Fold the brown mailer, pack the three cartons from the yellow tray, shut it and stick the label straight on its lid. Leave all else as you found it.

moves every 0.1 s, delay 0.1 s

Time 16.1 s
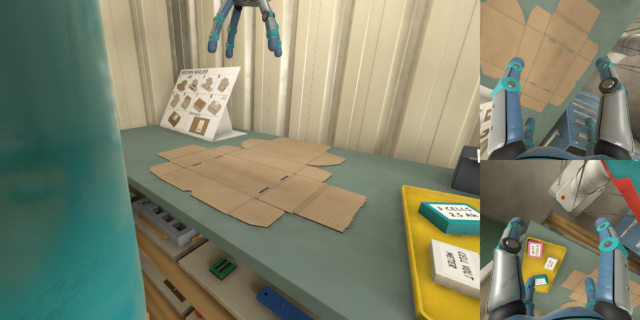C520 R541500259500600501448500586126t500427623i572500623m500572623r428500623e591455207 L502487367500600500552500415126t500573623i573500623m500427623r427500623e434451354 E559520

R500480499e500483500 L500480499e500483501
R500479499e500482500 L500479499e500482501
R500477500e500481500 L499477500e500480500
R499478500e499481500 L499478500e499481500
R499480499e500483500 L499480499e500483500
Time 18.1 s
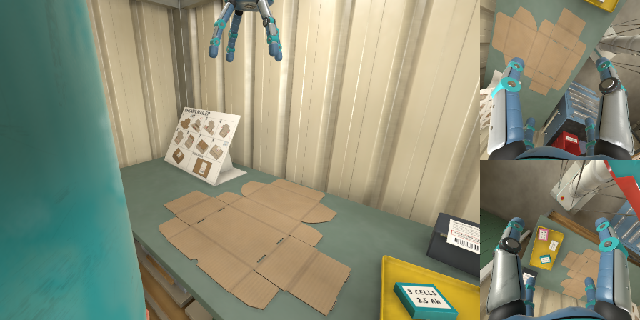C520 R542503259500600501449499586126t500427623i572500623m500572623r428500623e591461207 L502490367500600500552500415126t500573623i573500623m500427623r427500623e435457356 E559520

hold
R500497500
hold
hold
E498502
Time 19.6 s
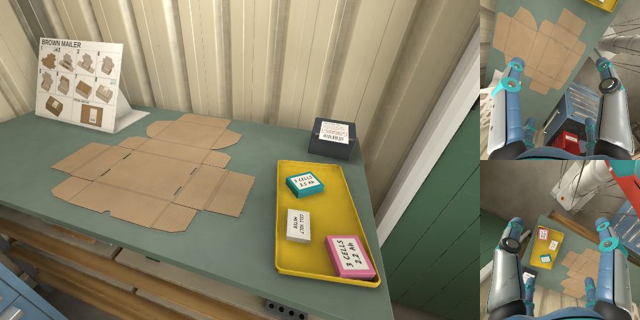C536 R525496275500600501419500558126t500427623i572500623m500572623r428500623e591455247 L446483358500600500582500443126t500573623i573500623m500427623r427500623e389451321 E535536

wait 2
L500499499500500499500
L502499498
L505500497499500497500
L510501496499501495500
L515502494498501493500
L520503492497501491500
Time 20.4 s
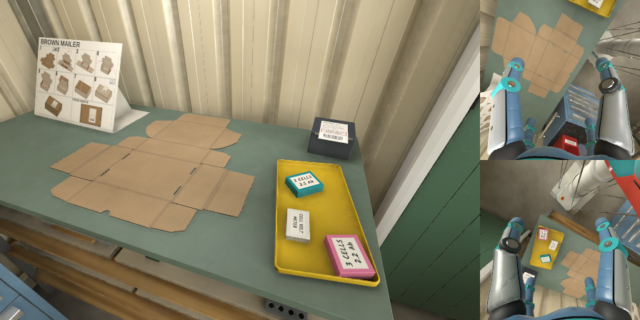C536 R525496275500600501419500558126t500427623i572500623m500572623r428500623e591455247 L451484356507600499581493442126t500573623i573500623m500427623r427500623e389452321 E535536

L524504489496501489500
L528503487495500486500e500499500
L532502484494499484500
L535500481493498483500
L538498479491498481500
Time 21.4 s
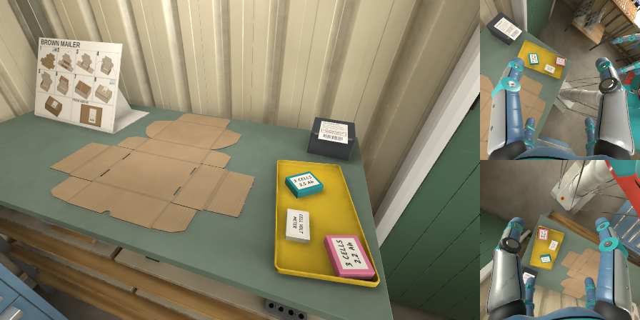C536 R525496275500600501419500558126t500427623i572500623m500572623r428500623e591455247 L489482337564573474563432462126t500573623i573500623m500427623r427500623e390455323 E535536

L536478481478487479500e502504502
L533476485476485480500e501506502
L530476491474483482500e501505502
L526477498471481483500e502504502
L521480505470479485500e500504501
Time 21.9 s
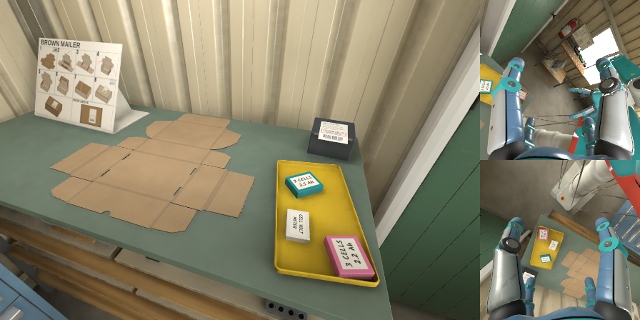C536 R525496275500600501419500558126t500427623i572500623m500572623r428500623e591455247 L509468330593527475533408520126t500573623i573500623m500427623r427500623e391457324 E535536

L517486511469477487500e500504501
L513493516469476490500
L508498522469475492500
L503502528469474494500
L497505532470472496500e503504502
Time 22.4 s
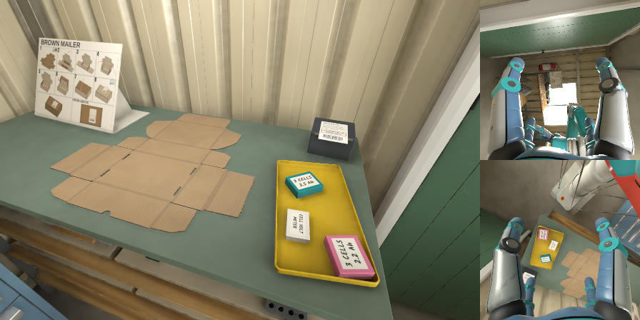C536 R525496275500600501419500558126t500427623i572500623m500572623r428500623e591455247 L515465340600505506499429570126t500573623i573500623m500427623r427500623e391459325 E535536

L492506536471471498500e502504502
L488509536472471500500e504503503
L484512534473472501500e504502503
L480516528474474504500e502501502
L477520521475476507500e503501502
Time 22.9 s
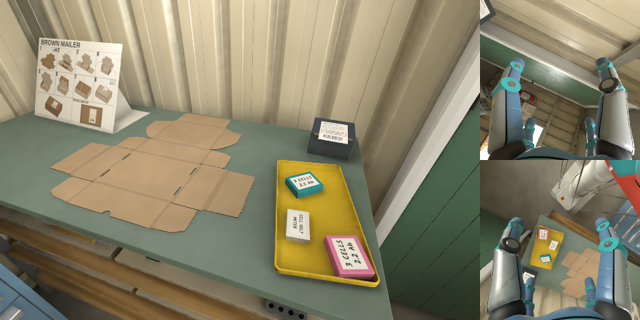C536 R525496275500600501419500558126t500427623i572500623m500572623r428500623e591455247 L508472361582522553452476584126t500573623i573500623m500427623r427500623e393461326 E535536

L477522512476479509500e504502503
L476524504477481510500e504503503
L476525497478484511500e503501502
L477524491479487512500e503500502
L477521487480489513500e503499502
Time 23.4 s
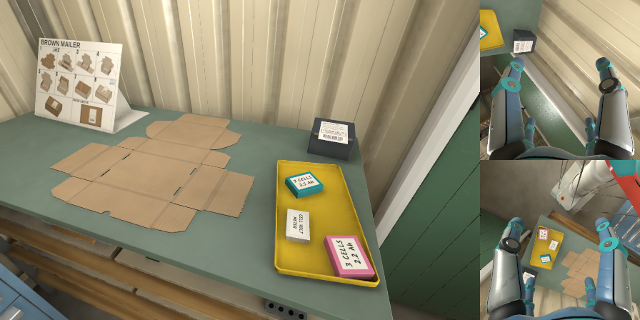C536 R525496275500600501419500558126t500427623i572500623m500572623r428500623e591455247 L496485363558556560429497571126t500573623i573500623m500427623r427500623e394461327 E535536

L478518484482491512500e503502502
L479514482484493512500e503502502
L481512482486495511500e504502502
L484509483488496510500
L486507485489497509500
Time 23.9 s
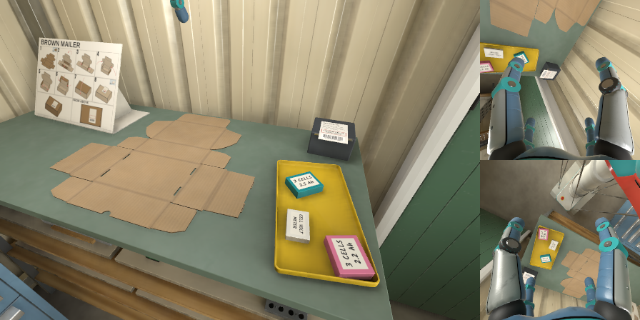C536 R525496275500600501419500558126t500427623i572500623m500572623r428500623e591455247 L485495354535582545420501560126t500573623i573500623m500427623r427500623e395462328 E535536

L488504487491498507500
L490502490494499505500
L493501493496499504500
L496500495
L499500498499500501500
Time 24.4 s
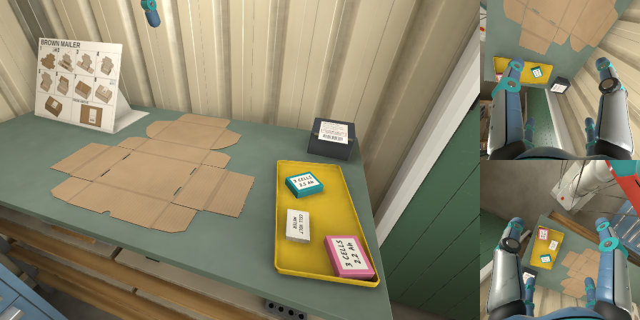C536 R525496275500600501419500558126t500427623i572500623m500572623r428500623e591455247 L479497349525590535418500558126t500573623i573500623m500427623r427500623e396461328 E535536

hold
hold
L499498499
R505499497t500505500i495500500m500495500r505500500
R524499492503500498500t500512500i488500500m500488500r512500500
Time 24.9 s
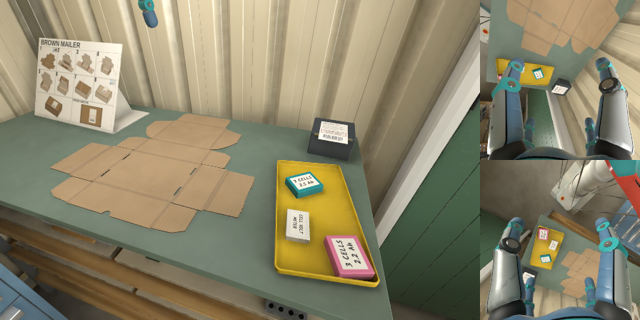C536 R526496275500600501419500558126t500428623i572500623m500572623r428500623e592456246 L479497349524591535418500558126t500573623i573500623m500427623r427500623e395461328 E535536

R544499487505500496500t500511500i489500500m500489500r511500500
R553499484506500496500t500509499i490500499m500490499r510500499
R554499484506500496500t500506499i490500499m500490499r510500499e540491458
R552499485506500496500t500505500i489500500m500489500r511500500e537489454
R552499484505500495500t500505500i488500500m500488500r512500500 Le501504501
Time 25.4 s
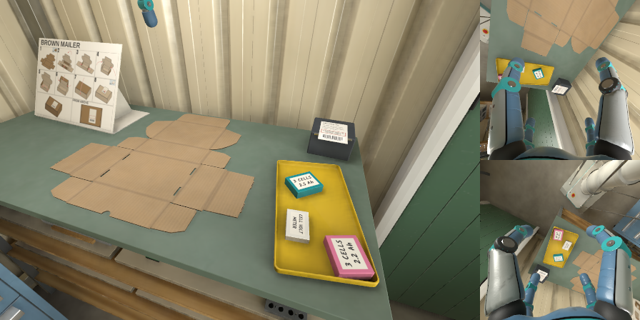C536 R550497269506599511419499558099t500443623i555500623m500555623r445500623e611453227 L479497349524591534418500558126t500573623i573500623m500427623r427500623e395461328 E535536

R553499483505500495500t500506500i488500500m500488500r512500500
R553499485506500496500t500508500i490500500m500490500r510500500
R553499485506500496500t500509500i495500500m500495500r505500500
R552499484505500495500t500509500i497500500m500497500r503500500
R552499484505500495500t500504500i499500500m500499500r501500500
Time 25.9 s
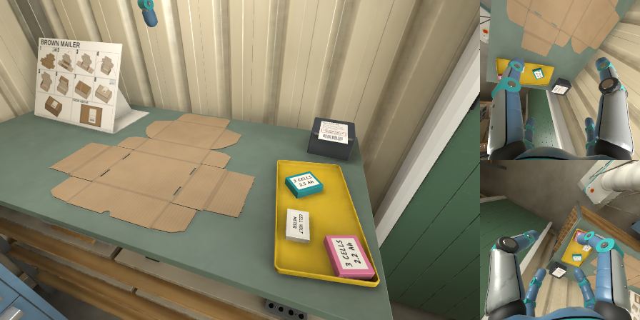C536 R579497261514597521419499558074t500454623i541500623m500541623r459500623e625455198 L479497349524591534418500558126t500573623i573500623m500427623r427500623e396462328 E535536

R552499485506500496500t500505500i487500498m500487498r513500498
R553500485506500496500i499500500m500499500r501500500
R553500485506500495500t500508499i490500498m500490498r510500498
R553499485506500495500t500501500i505500501m500505501r495500501
R547499486505500496500
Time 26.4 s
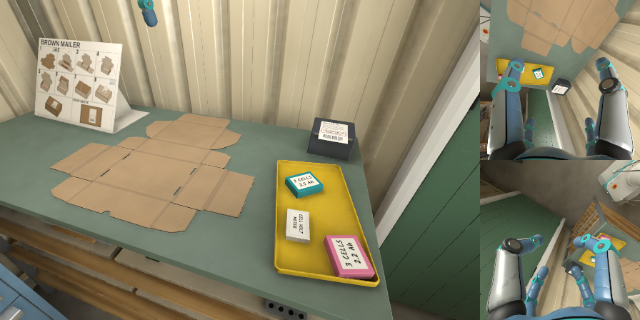C536 R608497253522593531418500558058t500462623i534500622m500534622r466500622e626455169 L479497349524591535418500558126t500573623i573500623m500427623r427500623e396462328 E535536

R529499491503500498500
hold
R500499500
hold
L500499499
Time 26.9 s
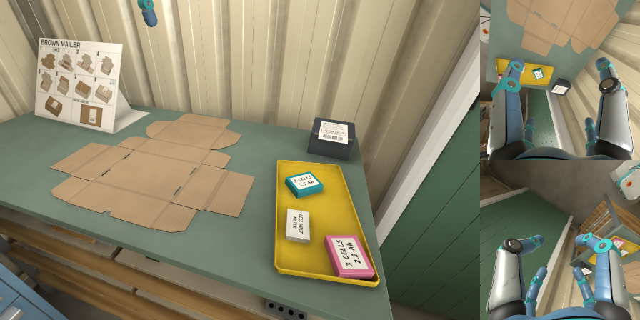C536 R618497250524591534418500557066t500460623i539500623m500539623r461500623e624454162 L479497349524591535418500558126t500573623i573500623m500427623r427500623e396462328 E535536

B495500496
B488500489
B480500481
B472500473
R498497496 B464500465
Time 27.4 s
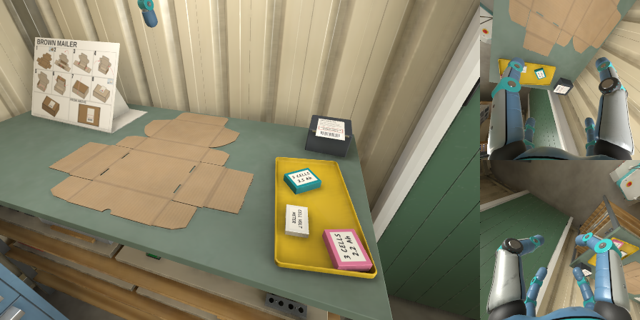C536 R618497250524591534418500558066t500460623i539500623m500540623r460500623e622454159 L479497349524591534418500558126t500573623i573500623m500427623r427500623e395462327 E535536

R499498497 L500498498 B456500457
B450499450
B445499443
R499498498 B439499433
L500499499 B435500425
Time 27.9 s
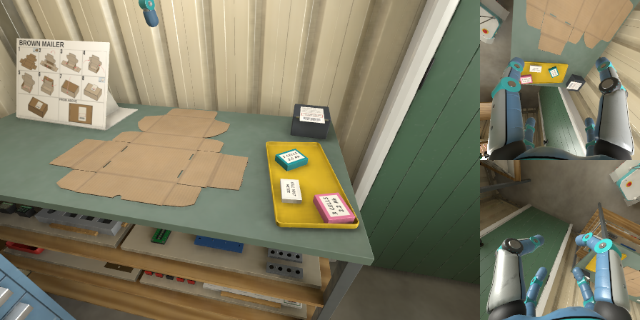C536 R618497250524591534418500558066t500460623i540500623m500540623r460500623e624454162 L479497349524591534418500558126t500573623i573500623m500427623r427500623e396462328 E535536

R499498498 B432500418
B430500414
L500499500 B428501410
R499498499500501499500 B429501408
B429501407
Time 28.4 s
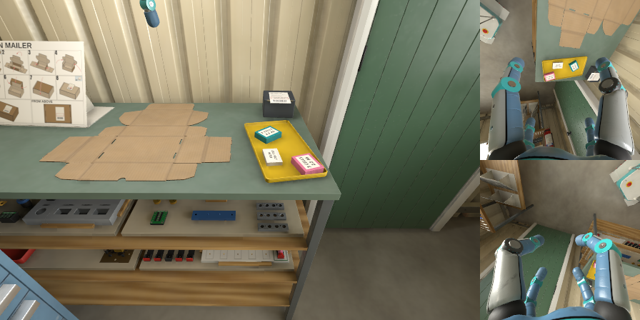C536 R618497250524591534418500558066t500460623i540500623m500540623r460500623e620454156 L480497349524591535418500558126t500573623i573500623m500427623r427500623e397462328 E535536

R499499500500500500500 B431501410
B433501413
B436501415
B440501420
B446500425
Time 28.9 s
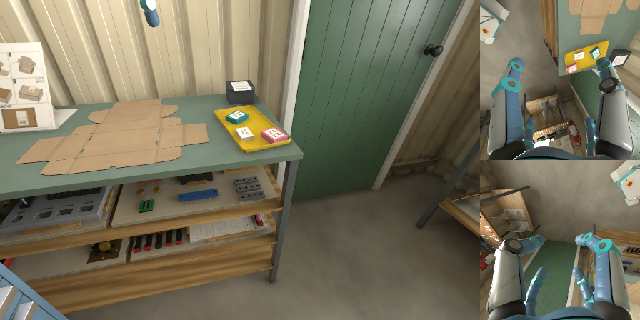C536 R618497249525591534419500558066t500460623i540500623m500540623r460500623e622454157 L480497349524591535418500558126t500573623i573500623m500427623r427500623e397462328 E535536

B451500430
R501500502 B457500437
B465499444
L499500501 B473499452
L500500502 B480498460
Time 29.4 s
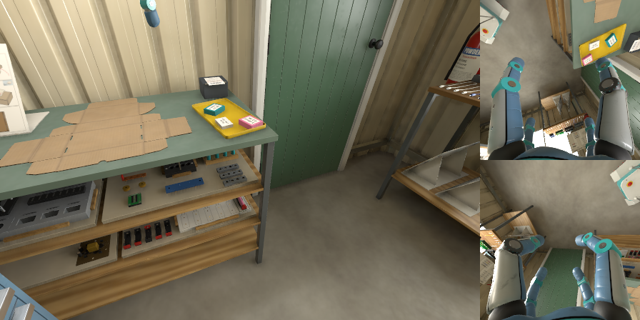C536 R618497250525591534419500558066t500460623i540500623m500540623r460500623e625454162 L480497349525591535418500558126t500573623i573500623m500427623r427500623e397462329 E535536

R502500502 B489498472
R500499502 L499499501 B495498485
R500499503 L499499501 B498498501
B498497514
B499497528
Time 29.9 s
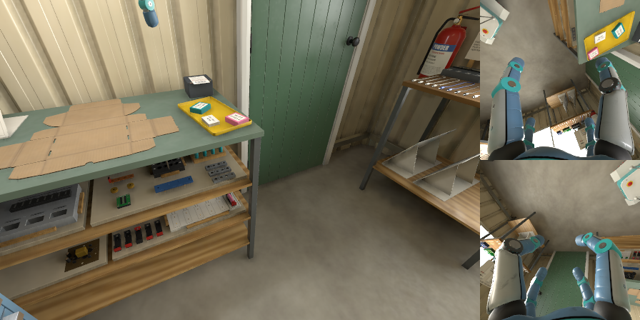C536 R618497250525591534419500558066t500460623i540500623m500540623r460500623e624454162 L479497349524591534418500558126t500573623i573500623m500427623r427500623e395462328 E535536

R498498498 L498498498 B499498539
R499498500500499500500 L498499499 B499499549
R499499502 B499500556
B500501562
B500503566
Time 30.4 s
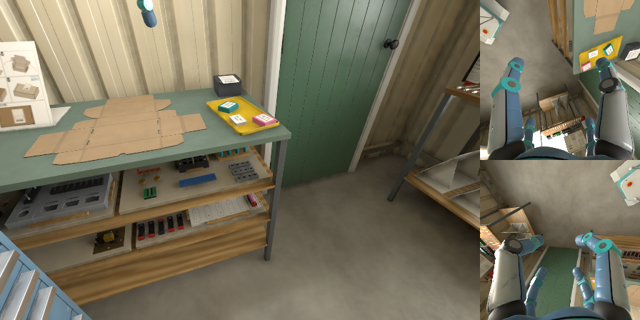C536 R618497250524591534418500557066t500460623i540500623m500540623r460500623e626454166 L479497349524591535418500558126t500573623i573500623m500427623r427500623e393462326 E535536

R500499500 L499498500 B500504571
B501506575
L499499500 B502508580
B501510582
B501512583
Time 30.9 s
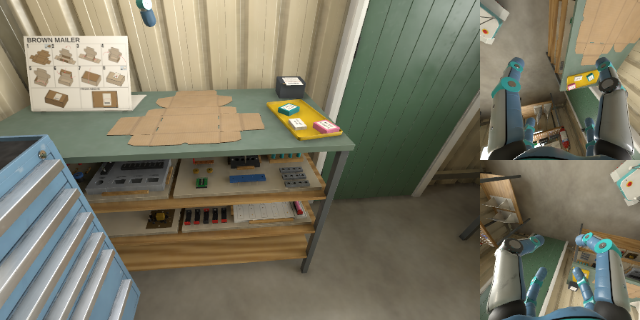C536 R618497251524591534418500557066t500460623i540500623m500540623r460500623e626455167 L479497349524591535418500558126t500573623i573500623m500427623r427500623e392462325 E535536

L500498499500499500500 B501514582
B501517577
R500499501 L500500501 B500519574
B499521573
B498524569
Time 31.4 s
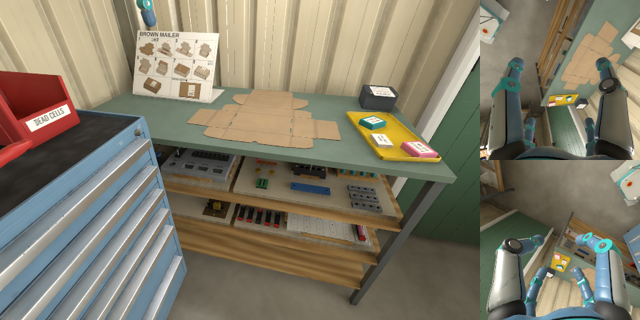C536 R618497251524591534418500557066t500460623i540500623m500540623r460500623e626455167 L479497349524591535418500557126t500573623i573500623m500427623r427500623e393462325 E535536

B498527566
B498529561
B498530555
B498532548
B497534537
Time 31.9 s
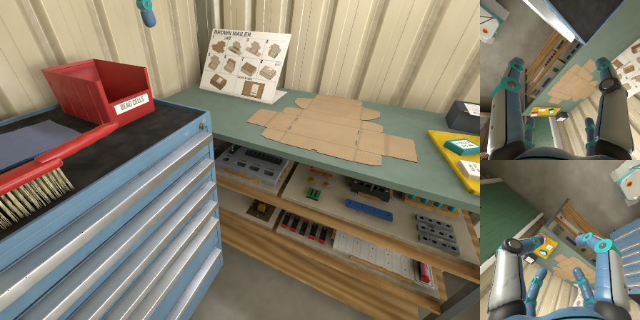C536 R618497251524591534418500557066t500460623i540500623m500540623r460500623e626455166 L478497349524591535418500557126t500573623i573500623m500427623r427500623e394462326 E535536

R500499499 L501499500500501500500 B496536528
B496538525
R498498497 L499498498 B496538525
B497539516
B500540510
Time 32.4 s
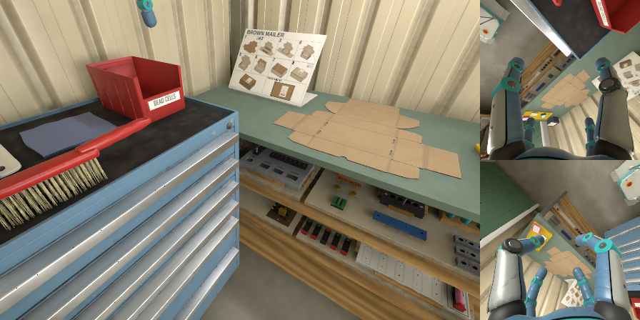C536 R618497250524591534418500557066t500460623i540500623m500540623r460500623e624454163 L479497349524591534419500558126t500573623i573500623m500427623r427500623e395462328 E535536

R500499499 B507540506
L500499501 B517541492
R502500502500501500500 B527540480
B536539478
B545538479
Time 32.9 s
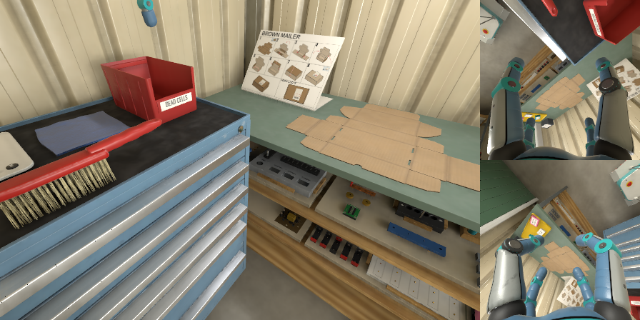C536 R618497250525591534419500558066t500460623i540500623m500540623r460500623e624454163 L479497349524591535418500558126t500573623i573500623m500427623r427500623e396462328 E535536

B553537479
L500500501 B560536479
B566535479
B569534479
B571533479
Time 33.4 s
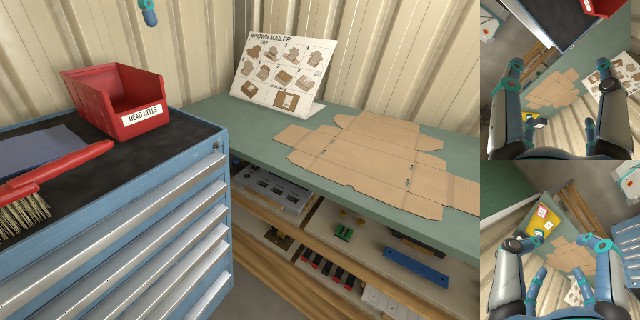C536 R618497250525591534419500558066t500460623i540500623m500540623r460500623e626454165 L479497349524591534418500558126t500573623i573500623m500427623r427500623e398462331 E535536

B573532479
B572531479
R500499499 B569530479
L500498499 B566529479
B561528478
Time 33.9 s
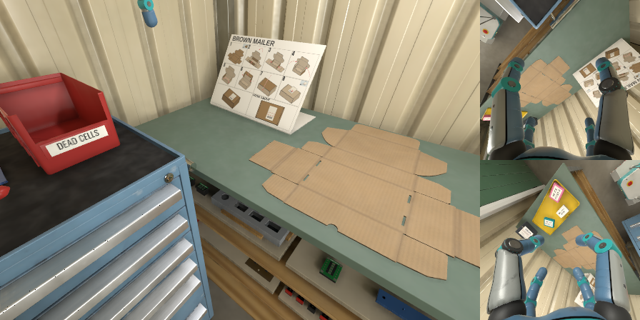C536 R618497250525591534419500558066t500460623i540500623m500540623r460500623e626454165 L479498349524591534418500558126t500573623i573500623m500427623r427500623e397462330 E535536

B555527478
B548526478
B539526478
B530526477
B520525477
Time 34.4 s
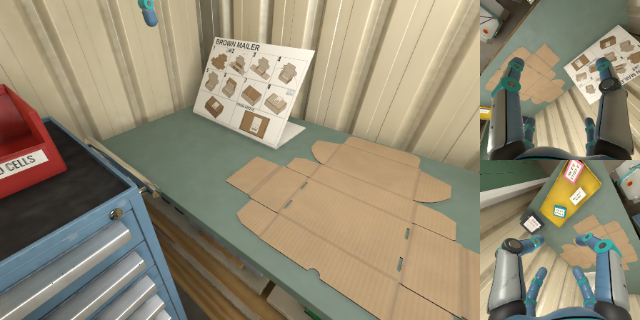C536 R618497250525591534419500558066t500460623i540500623m500540623r460500623e624454161 L479497349524591534418500558126t500573623i573500623m500427623r427500623e395462327 E535536

B511525477
hold
hold
hold
hold
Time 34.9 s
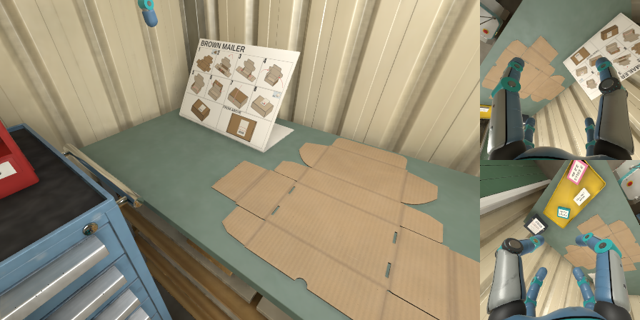C536 R618497250525591535419500558066t500460623i540500623m500540623r460500623e624454162 L479497349524591534418500558126t500573623i573500623m500427623r427500623e396462328 E535536

L499499500
R500499500
hold
hold
B500500500
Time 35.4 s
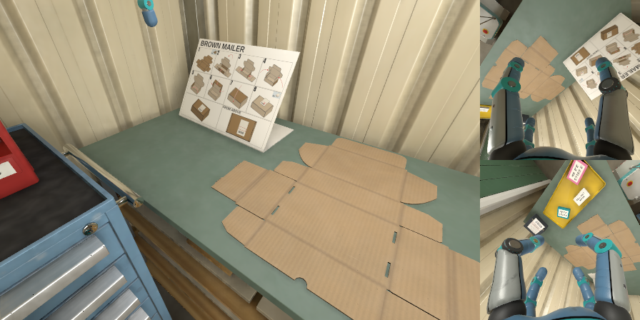C536 R618497250525591534419500558066t500460623i540500623m500540623r460500623e624454162 L479497349524591534418500558126t500573623i573500623m500427623r427500623e396462328 E535536

R499503500e502511501 L500503500e501508501
R499509499e503525503 L500509499e502520502
R500515499e504534503 L500514499e502527503
R500513500e503532503 L500513500e502525502
R500507500e503523503 L500507500e501516501
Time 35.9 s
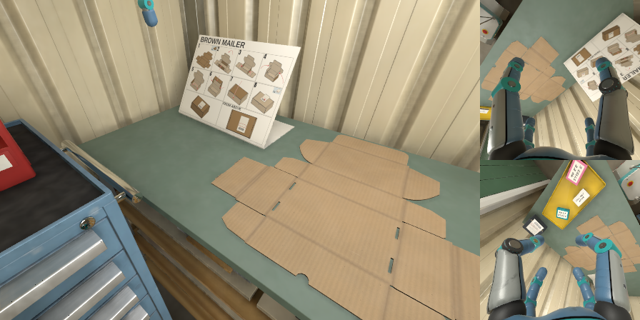C536 R618497250525591534419500558066t500460623i540500623m500540623r460500623e626462164 L479498349524591534418500558126t500573623i573500623m500427623r427500623e396467329 E535536

Re502512502 Le502508501
hold
hold
L499499499
E499500
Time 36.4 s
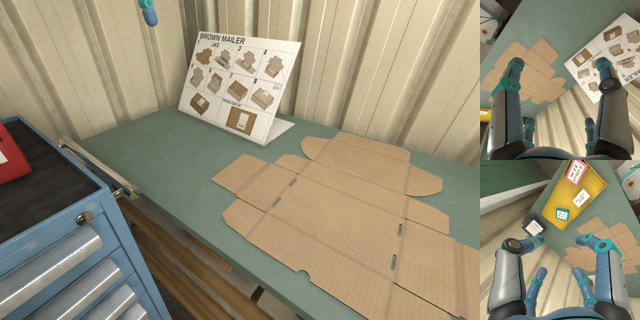C536 R618497250525591534419500558066t500460623i540500623m500540623r460500623e626463164 L479497349524591534418500558126t500573623i573500623m500427623r427500623e397467329 E535536

E485499
E458497
E427495
E408494
E410495
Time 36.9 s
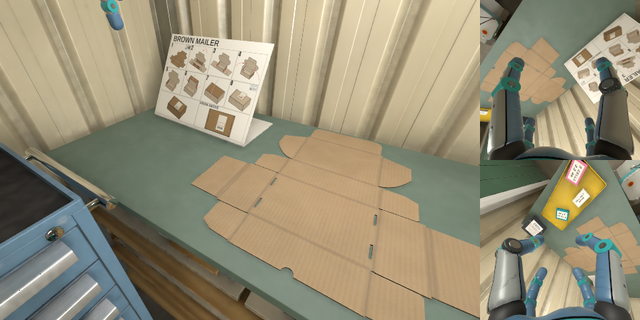C535 R611497272518591538409500542066t500460623i540500623m500540623r460500623e636463190 L457498343517591538409500541126t500573623i573500623m500427623r427500623e380467308 E524535

E435496
hold
hold
hold
hold
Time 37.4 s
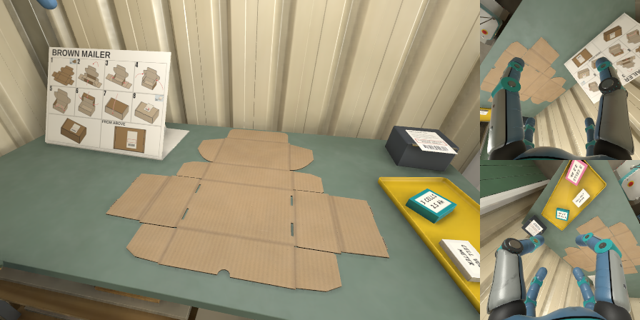C534 R595498302506591542401500515066t500460623i540500623m500540623r460500623e642464229 L427498327506591542401500515126t500573623i573500623m500427623r427500623e362467272 E508534

hold
hold
R491514513501500500500 L515514505497495499500t500498500i498500500m500502500r502500500
R482531526502500500500 L531530511494490499500t500490500i490500500m500510500r510500500
R478539534503500499500 L538538515493488499500t500488500i488500500m500512500r512500500
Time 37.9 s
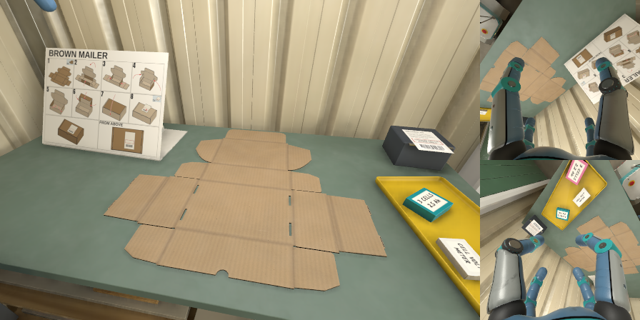C534 R591504308506590543401500515066t500460623i540500623m500540623r460500623e640469236 L433504329504592538400502507124t500569623i569500624m500431624r431500624e368473280 E508534

R478538535503501499500 L537538515493488499500t500489500i489500500m500511500r511500500
R477536531504501500500 L536537511493487499500t500493500i489500500m500511500r511500500
R477536530504500500500 L536536510494487499500t500494500i489500500m500511500r511500500
R478537531503500499500 L536536512494488499500t500495500i489500500m500511500r511500500
R478538533503500499500 L537537514493488499500t500495500i489500500m500511500r511500500
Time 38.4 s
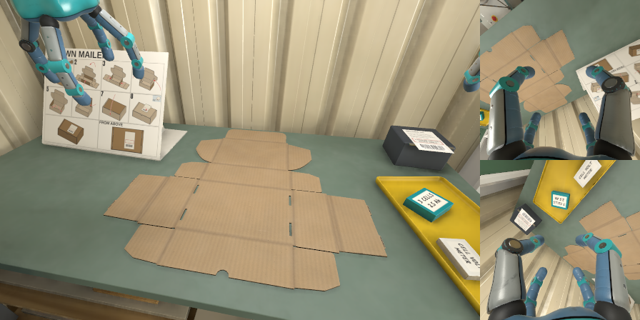C534 R581522324507588547401500516066t500460623i540500623m500540623r460500623e630486253 L450523335499596527401503486095t500556624i553500624m500447624r447500624e388487295 E508534

R478537533503501499500 L536537514493488498500t500494500i489500500m500511500r511500500
R478536531504501500500 L535536512494488498500t500492500i495500500m500505500r505500500
R478536530504500500500 L536536511494488499500t500491500i495500500m500505500r505500500
R478536531503500500500 L536535512494488499500t500491500
R478536532503500499500 L536535513494488498500t500500499i493500499m500507499r507500499
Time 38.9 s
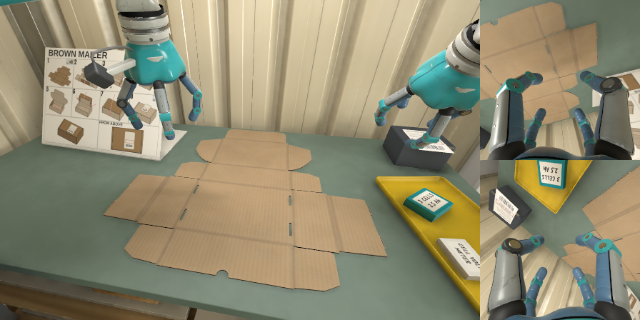C534 R569543342509585552401500517066t500460623i540500623m500540623r460500623e614499265 L470544342497599513407502463073t500545624i542500624m500458624r458500624e412498302 E508534

R478536532504500499500 L535536513494488498500t500491498i481500496m500519496r519500496
R478536532504501500500 L536537513494488498500t500496499i496500499m500504499r504500499
R480533529503501500500 L534533512494488499500t500498501i505500501m500495501r495500501
R487520518 L521520508497493499500t500501501
hold
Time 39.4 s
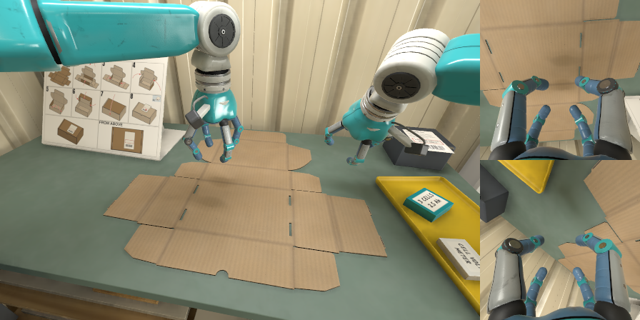C534 R558562359510583555402500518066t500460623i540500623m500540623r460500623e595507272 L488564349498600500417498444061t500539623i536500623m500464623r464500623e437502301 E508534

R500498499501500500500 L499499499501499500500
L498498498
L500499499500500500500
R500498500
hold
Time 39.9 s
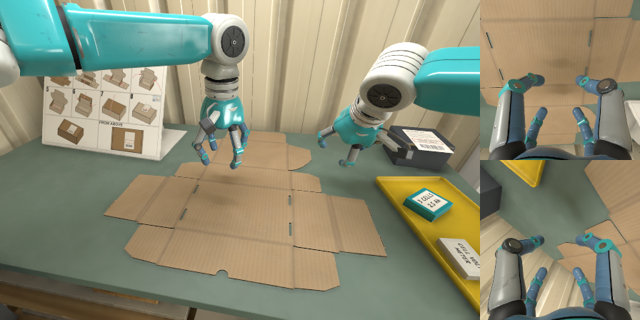C534 R558563360510582556402500518066t500460623i540500623m500540623r460500623e596507272 L489565349498600500418499443065t500539623i539500623m500461623r461500623e437503301 E508534

hold
L499497499
R499496499 L499496498
hold
hold
